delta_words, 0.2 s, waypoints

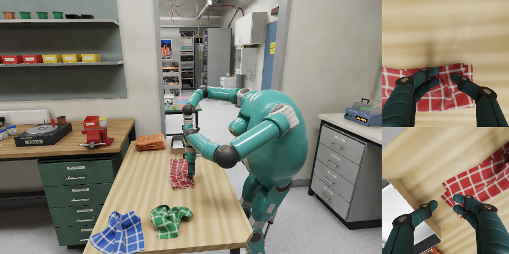R -22 562 1292, 1 100 -9, -48 -7 -87, 29, tips 0 -24 146, 12 23 147, -12 23 147. L -8 626 1041, 0 100 3, -3 3 -100, 23, tips 0 21 145, 12 -20 147, -12 -19 146. Base. Camera 668, -1 32 95, 100 2 0

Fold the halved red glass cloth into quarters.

R right 0 open 1t500500500i500499500m500499500 L left 1 up 17 near 1 cw 5 open 1t500500500i500500500m500499500
